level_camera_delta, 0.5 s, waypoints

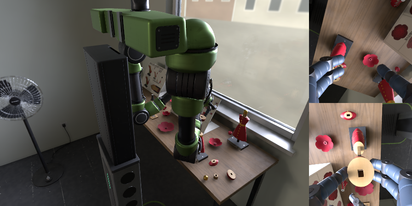R 273 634 942, -7 100 5, -85 -4 -53, 31, tips 0 -25 145, 12 23 146, -12 23 146. L 256 662 1076, 14 98 -10, 59 0 80, 55, tips 0 37 145, 12 -35 147, -12 -35 147. Base. Camera 1737, -1 49 87, 100 2 0

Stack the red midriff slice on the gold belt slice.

R500531499499502498485t500513497i500489497m500489497 L500500500500500500501t500500500i500500500m500500500 B500500500
